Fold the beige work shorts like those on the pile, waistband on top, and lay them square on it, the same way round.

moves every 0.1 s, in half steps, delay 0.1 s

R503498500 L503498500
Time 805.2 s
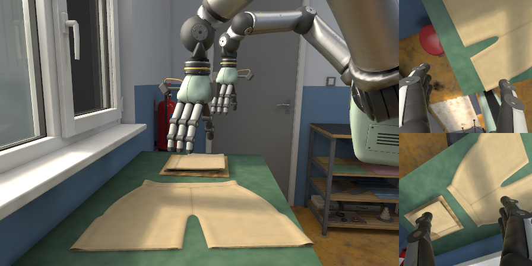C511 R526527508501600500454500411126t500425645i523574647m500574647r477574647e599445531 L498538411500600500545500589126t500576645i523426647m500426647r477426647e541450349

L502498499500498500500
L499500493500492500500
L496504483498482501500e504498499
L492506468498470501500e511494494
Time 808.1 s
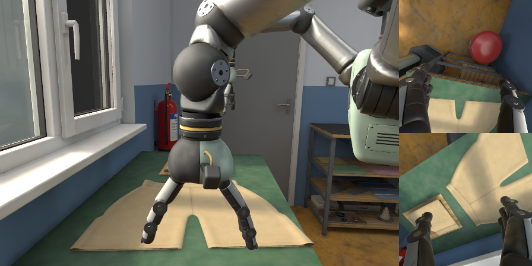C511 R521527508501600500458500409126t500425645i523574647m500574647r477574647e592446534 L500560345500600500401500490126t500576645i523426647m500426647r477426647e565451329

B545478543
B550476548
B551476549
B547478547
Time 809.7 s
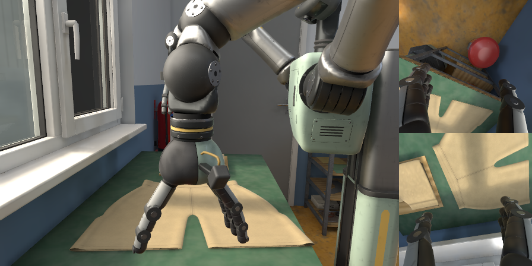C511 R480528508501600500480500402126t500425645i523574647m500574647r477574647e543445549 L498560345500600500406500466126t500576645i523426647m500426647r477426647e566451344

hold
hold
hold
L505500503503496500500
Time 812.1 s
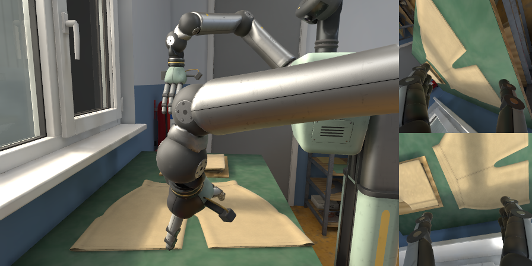C511 R480528508501600500480500402126t500425645i523574647m500574647r477574647e543446549 L496577396508572569440559446126t500576645i523426647m500426647r477426647e562503325

L485494587511512491500
L487490585507514492500
L487488580501516494500e425518528
L485488571497518500500e421502530
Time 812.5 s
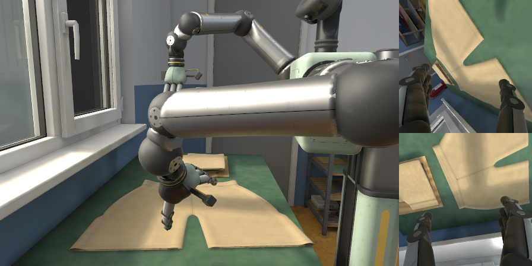C511 R480528508501600500480500402126t500425645i523574647m500574647r477574647e543445549 L493575414520568571439565455126t500576645i523426647m500426647r477426647e546510329

L480490568492522506500e414490536
L476498556486526511500e414482546
L473504540481528518500e421474546
L468502531480530524500e429464549
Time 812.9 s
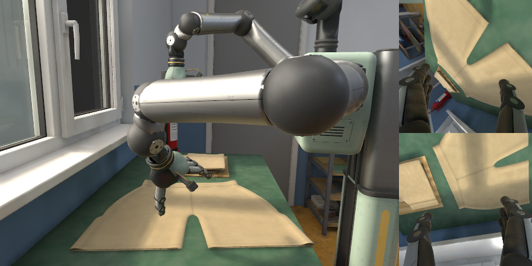C511 R480528508501600500480500402126t500425645i523574647m500574647r477574647e543446549 L487575425527575560426556462126t500576645i523426647m500426647r477426647e529506338

L465500520477532526500e433456554
L462496510475530526500e440450553
L463490502473526524500e452448552
L461484496473524524500e461444550
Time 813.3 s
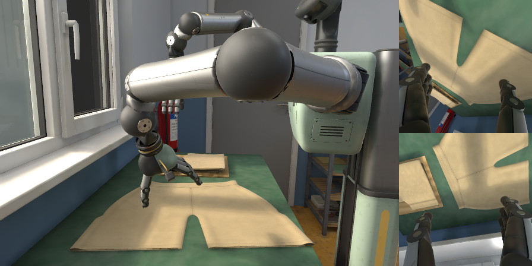C511 R480528508501600500480500402126t500425645i523574647m500574647r477574647e543445549 L479575427523589539410535473126t500576645i523426647m500426647r477426647e517495349

L461482490475524523500e468444549
L462478487475522523500e474446547
L465476485475518520500e478450546
L466472484477516519500e484452541
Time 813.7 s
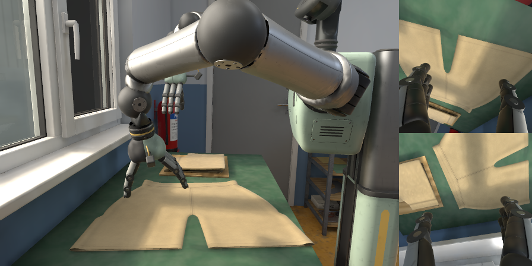C511 R480527508501600500480500402126t500425645i523574647m500574647r477574647e543445549 L470571424513597519403516484126t500576645i523426647m500426647r477426647e512484358

L468472482480512516500e489456537
L473474483483510514500e492462532
L480476485483508511500e494470528
L483480488486506509500e495476525
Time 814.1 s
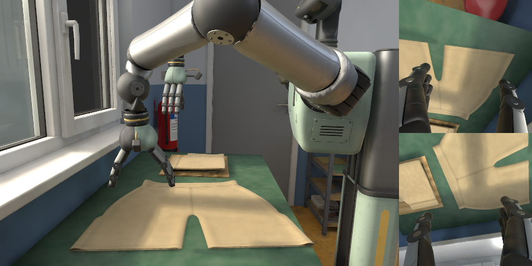C511 R480528508501600500480500402126t500425645i523574647m500574647r477574647e543445549 L463566420503600505401504491126t500576645i523426647m500426647r477426647e511475364

L488484492491506508500e497482518
L495490497
L500494500
L501496502498500501500
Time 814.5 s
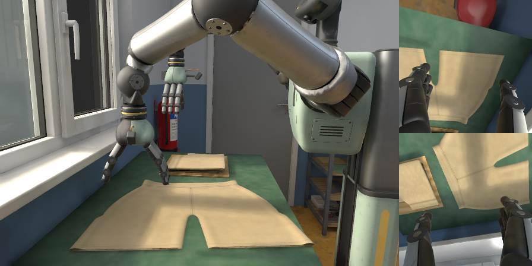C511 R480528508501600500480500402126t500425645i523574647m500574647r477574647e543445549 L461564418500600501400500493126t500576645i523426647m500426647r477426647e511473366

hold
hold
hold
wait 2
L506496501
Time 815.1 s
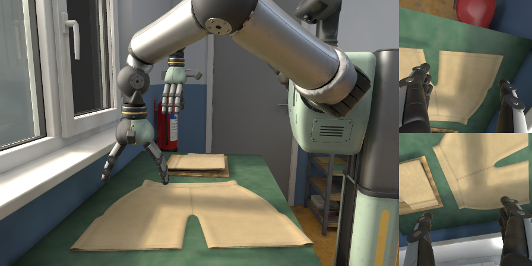C511 R480528508501600500480500402126t500425645i523574647m500574647r477574647e543445549 L460564418500600500400500493126t500576645i523426647m500426647r477426647e511472366

hold
L504498502
hold
L503498503
R501500502500498500500t500502500i500498500m500498500r500498500 L501498502t500497500i500503500m500503500r500503500
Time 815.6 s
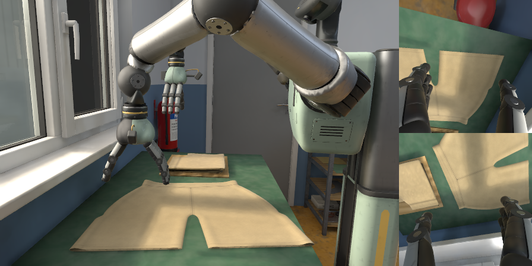C511 R480528508501600500480500402126t500425645i523574647m500574647r477574647e543445549 L461564418500600500400500493126t500576645i523426647m500426647r477426647e511472366

R500506503500494500500t500506500i500494500m500494500r500494500 L498502501t500494500i500506500m500506500r500506500
R497514505500490500500t500509500i500491500m500491500r500491500 L496504501t500491500i500509500m500509500r500509500
R495518507500486500500t500510500i500490500m500490500r500490500 L494506502t500490500i500510500m500510500r500510500
R492520506500484500500t500510500i500490500m500490500r500490500 L491508502t500490500i500511500m500511500r500511500
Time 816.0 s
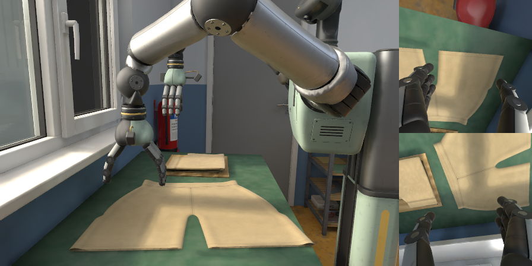C511 R479530508501600500488500401114t500433645i523565647m500565647r477565647e542446549 L460565418500600500400500493114t500567645i523435647m500435647r477435647e510473367

R492520506498484501500t500508500i500489500m500489500r500489500 L490508500t500492500i500511500m500511500r500511500
R492522506498482501500t500507499i500489499m500489499r500489499 L490510500t500493500i500511500m500511500r500511500
R491526508500480500500t500506499i500489499m500489499r500489499 L490510503t500494500i500511500m500511500r500511500
R489528509501478502500t500506500i500489500m500489500r500489500 L488512502t500494500i500511500m500511500r500511500
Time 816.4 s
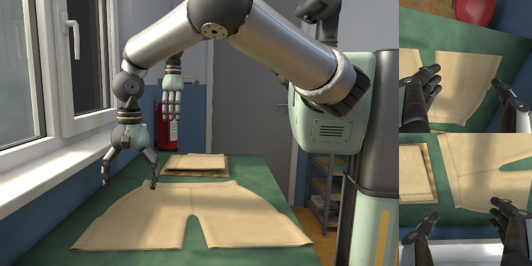C511 R476536509501600500501500400093t500442645i523552646m500552646r477552646e540449549 L457567418500600500400500493093t500559646i523448647m500448647r477448647e508474369

R489530509501476502500t500507499i500489500m500489500r500489500 L486512501t500493500i500511500m500511500r500511500
R489530509500474500500t500508499i500489500m500489500r500489500 L486514501t500492499i500511500m500511500r500511500
R488532510500474500500t500510500i500490500m500490500r500490500 L486514501t500491499i500510500m500510500r500510500
R486534509498474501500t500510500i500495500m500495500r500495500 L486514501t500490500i500505500m500505500r500505500
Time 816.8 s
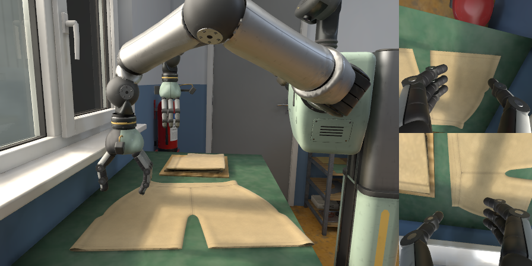C511 R473543511501600501520500402073t500449645i523540646m500540646r477540646e537451548 L453571418500600500400500493073t500551645i523460647m500460647r477460647e506476371

R486534509498474501500t500510500i500496500m500496500r500496500 L486514501t500490500i500504500m500504500r500504500
R486536511500472500500t500510500e477528500 L483516501t500490500
R485536510501470502500t500503500i500496500m500496500r500496500e476532499 L483516501t500501500
R485538510501470502500i500499500m500499500r500499500e477532500 L483516501t500491499i500506499m500506499r500506499
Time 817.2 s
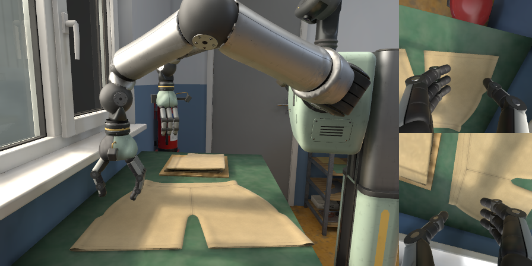C511 R469551513501600500541500409059t500459645i523536646m500536646r477536646e533456549 L449575418500600500400500493060t500542645i523464647m500464647r477464647e504478374

R485538510500470500500t500502500e476536502 L483516501t500498500i500501500m500501500r500501500
R485538510500470500500t500505500i500498500m500498500r500498500e476540502 L481516502500500500500t500495500
R486540511500470500500t500515498i500493499m500493499r500493499e477540500 L481518502i500498500m500498500r500498500
R484540513500470500500t500501500i500501500m500501500r500501500e480534498 L481516502t500498500i500498500m500498500r500498500
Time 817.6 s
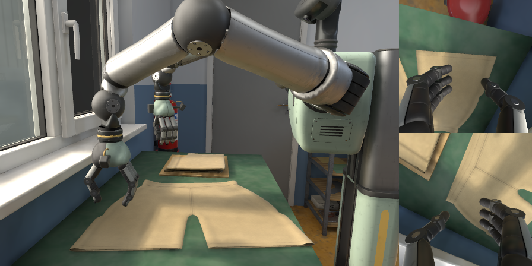C511 R465560515501600500561500421053t500463645i523534646m500534646r477534646e529464549 L444579418501600500400501493055t500539645i523465647m500465647r477465647e502481377

R483538511500470503500t500501500i500502500m500502500r500502500e481532495 L483516501
R485538510500468503500t500496501e479538496 L484518500
R485538510500468500500e479542496 L483516501
R485538510500470500500e479540494 L481516502
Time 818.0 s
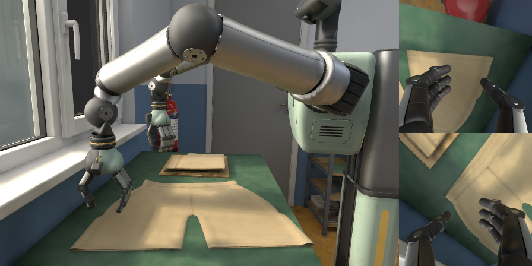C511 R461568517501600500578499437054t500463645i523535646m500535646r477535646e525471549 L440583418501600500400501493056t500538645i523464647m500464647r477464647e499483381

R485538510501470502500e482536491 L481518502
R485538510501470502500e484538493 L483516501
R485536510500472500500e482540491 L484514500e488526520
R486536509500472500500e482540491 L483514501e489528519
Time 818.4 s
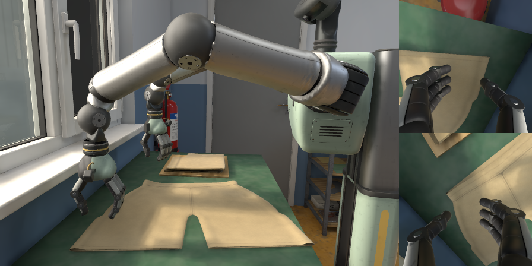C511 R456577519501600500590500456055t500463645i523535646m500535646r477535646e522479548 L435587418500600500400500493056t500538645i523464647m500464647r477464647e497487384

R486534509501472502500e487540493 L483516501
R488534510501474502500 L484514503
R488532510500476500500 L486512501
R489530509500476500500e489534486 L487512500
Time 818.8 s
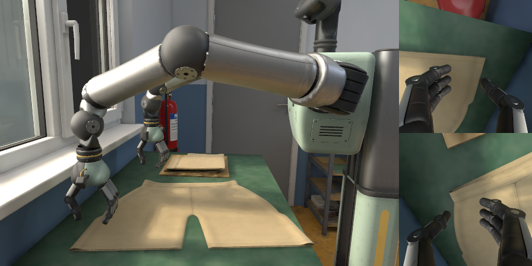C511 R453585520501600500597500475055t500463645i523535646m500535646r477535646e519485546 L431591418500600500400500493056t500538645i523464647m500464647r477464647e495491388

R488528507498476501500e490536490 L487514500
R491528508500478500500e490536488 L487512500
R491524508501480502500e490534485 L488508502
R492522506501482502500e492530483 L491510502
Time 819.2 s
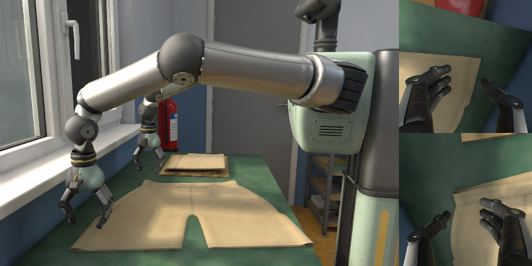C511 R450591522500600500600500492055t500463645i523535646m500535646r477535646e517492545 L428594418501600500400501493056t500538645i523464647m500464647r477464647e494493392

R494520505500482500500e493528482 L493508501e491528518
R494518505500484500500e492528481 L493506501
R494516505500488500500e493524485 L494506499
R497512505500490500500e494518487 L497504503
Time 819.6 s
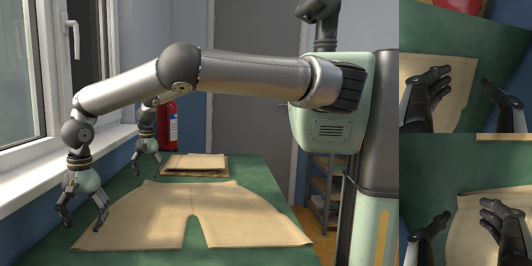C511 R448596523500600500600500504055t500463645i523535646m500535646r477535646e516497543 L426596418500600500400500493056t500538645i523464647m500464647r477464647e493497394

Re495516491 L501502502
hold
hold
hold
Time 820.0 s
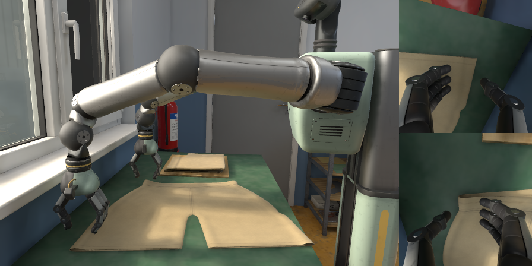C511 R447597523500600500600500506055t500463645i523535646m500535646r477535646e516498542 L425597418500600500400500493056t500538645i523464647m500464647r477464647e493498395

hold
hold
R506498501
R507498502
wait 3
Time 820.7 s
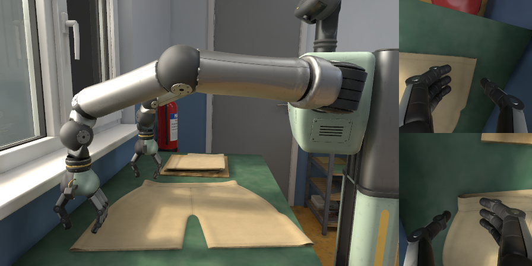C511 R448597523500600500600500506055t500463645i523535646m500535646r477535646e516498543 L425597418500600500400500493056t500538645i523464647m500464647r477464647e493498395

R503504500 L503502500
R502510499 L502508499
R503516497 L502514499
R503518497500498503500 L502516499
R502516499 L503516500
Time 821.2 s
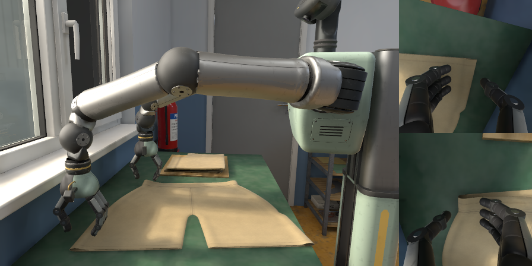C511 R447599522500600500600500507055t500463645i523535646m500535646r477535646e516500542 L425599418500600500400500493056t500538645i523464647m500464647r477464647e492500396

R502514499 L503514500501500502500
R503512497500500500500 L503510500
R504508499 L503506500
R504504502 L504502502
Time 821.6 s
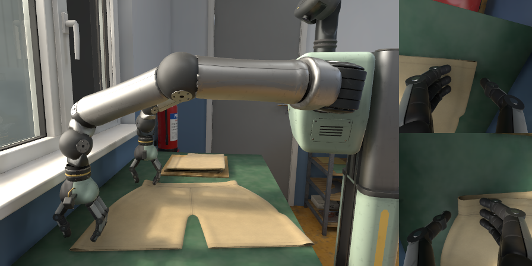C511 R447603522500600500600500507055t500463645i523535646m500535646r477535646e516502541 L425603418500600500400500493056t500538645i523464647m500464647r477464647e492502396

R505506503 L504502502
R504506502 L503504500
R504506502 L503504500
R504504502 L506504501
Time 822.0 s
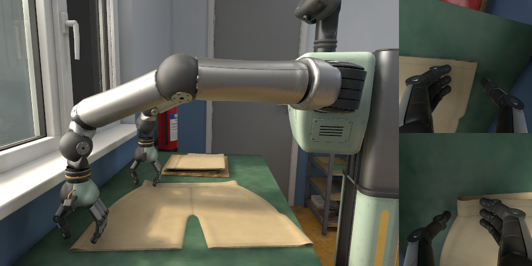C511 R447604522500600500600500507055t500463645i523535646m500535646r477535646e516503541 L425604418500600500400500493056t500538645i523464647m500464647r477464647e492502396

R504504502 L506504501
R504504502 L503504500
R504506502 L503504500
R504506502 L504504502
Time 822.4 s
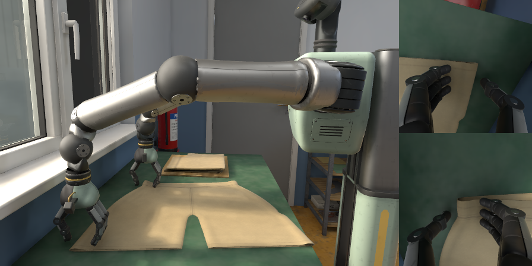C511 R447605522500600500600500507055t500463645i523535646m500535646r477535646e515504541 L425605418500600500400500493056t500538645i523464647m500464647r477464647e492503396

L504504502
Ri500501501m500501501r500501501 L503506500
L503506500
Rm500502501 L503504500
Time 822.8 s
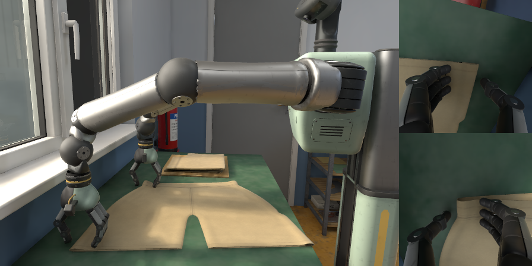C511 R447605522500600500600500507055t500463645i523535646m500535646r477535646e515504540 L425607418500600501400500493056t500538645i523464647m500464647r477464647e492504397

L503504500
Ri500502500r500502500
L503504500
hold
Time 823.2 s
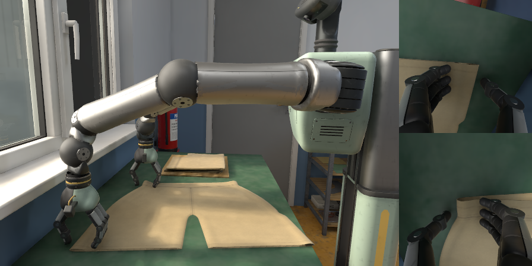C511 R447605522500600500600500507055t500463645i523535647m500535647r477535647e515504540 L425607418500600500400500493056t500538645i523464646m500464647r477464647e492505397

Li500501500
hold
Rm500502501
Rt500501500i500501501m500501501r500501501 Lt500499500m500501500r500501500
Rt500505499i500496500m500496500r500496500 Lt500496500i500504500m500504500r500504500
Rt500505500i500495500m500495500r500495500 Lt500495500i500505500m500505500r500505500
Rt500505500i500495500m500495500r500495500 Lt500495500r500505500
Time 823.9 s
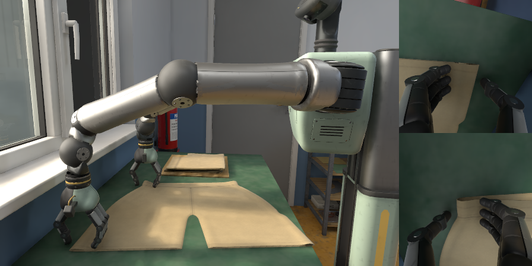C511 R447605522500600500600500507052t500464645i523534647m500534647r477534647e515504540 L425607418500600500400500493053t500536645i523465646m500465647r477465647e492505398

R501504502t500505500i500495500m500495500r500495500 Lt500495500i500505500m500505500r500505500
Rt500505500i500495500m500495500r500495500 Lt500495500i500504500m500505500r500505500
Rt500505500i500495500m500495500r500495500 Lt500495500i500504501m500505500r500505500
Rt500505500i500495500m500495500r500495500 L503504500t500494500i500504501m500505500r500505500
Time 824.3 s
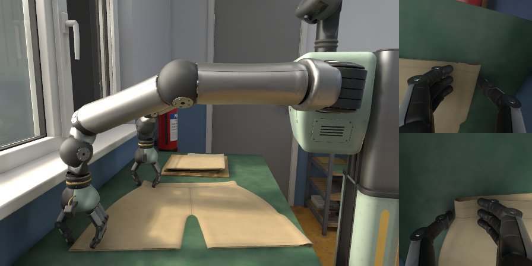C511 R447605522500600500600500507042t500470645i523530647m500530646r477530647e515504540 L425607418500600500400500493044t500531645i523469646m500470647r477469647e492505398

Rt500505500i500495500m500495500r500495500 Lt500494500i500504501m500505500r500505500
Rt500505500i500495500m500495500r500495500 Lt500494500i500505500m500505500r500505500
Rt500505500i500495500m500495500r500495500 Lt500494500i500505500m500505500r500505500
Rt500505500i500495500r500495500 Lt500494500i500505500m500505500r500505500
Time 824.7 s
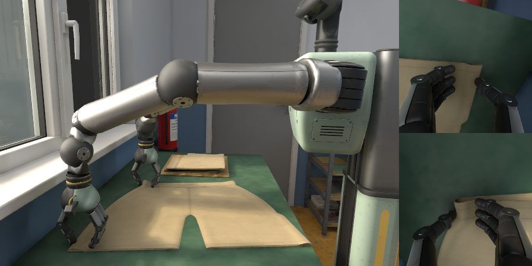C511 R447605522500600500600500507033t500475645i523525646m500525646r477525646e515504540 L425607418500600500400500493033t500525645i523473647m500474647r477474647e492505398

Rt500505500i500495500m500496500r500495500 Lt500494500i500505500m500505500r500505500
Rt500505500i500495500m500496500r500495500 Lt500494500i500505500m500505500r500505500
R503506500t500505500i500495500m500496500r500495500 Lt500494500i500504500m500505500r500505500
Rt500506500i500495500m500496501r500495500 Lt500494500i500504500m500505500r500505500
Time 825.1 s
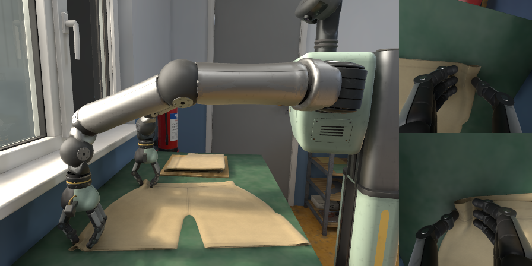C511 R447605522500600500600500507024t500479645i523521646m500521646r477520646e515504540 L425607418500600500400500493023t500519645i523478646m500479647r477478647e492505397

R501504502i500496500r500495500 Lt500494500i500504501m500505500r500505500
Rt500506499i500496500m500496500 Lt500494500i500504501m500505500r500505500
Rt500506499i500495500m500495500r500495500 L502506499t500494500i500504501m500505500r500505500
Rt500506500m500495500r500495500 Lt500494500i500505500m500505500r500505500
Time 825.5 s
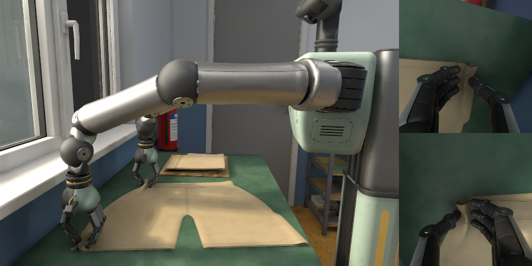C511 R447605522500600500600500507015t500484645i523517646m500517646r477516646e515504540 L425607418500600501400500493012t500513645i523483647m500483647r477483647e492505397

Rt500505500i500495500r500495500 Lt500494500i500505500m500505500r500506500
R503506500t500505500i500495500m500496500r500495500 L502504499t500494500i500505500m500505500r500506500
Rt500505500m500496500r500495500 Lt500494499i500505500m500506500r500506500
Rt500506499i500496500m500496500r500495500 L502506499t500493499i500505500m500506499r500506499
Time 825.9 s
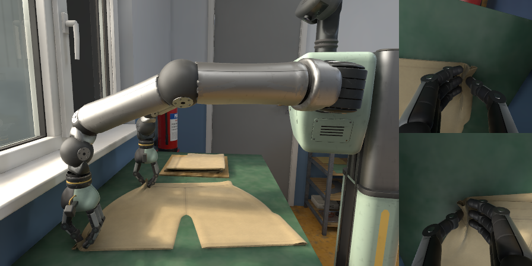C511 R447605522500600500600500507006t500488645i523512646m500512646r477511646e515504540 L425607418500600500400500493004t500508646i523487647m500487647r477487647e492505397

R501504502i500496500m500496500r500495500 Li500505500m500507499r500507499
Rt500502499i500495500m500495500r500495500 Lt500498499i500505500m500502499r500507499
Ri500495500r500494500 Li500506500
Ri500494500m500499500r500494499 L503506497i500506500r500506500
